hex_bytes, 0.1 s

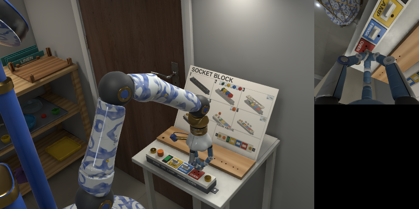R 73 853 945, -2 100 -2, 67 3 74, 3, tips 0 -11 147, 7 6 145, -6 6 145. Base. Camera 934, -5 52 85, 100 10 0

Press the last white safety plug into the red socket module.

80F7EF80F800800800FFF800800800800800800800800800800800800
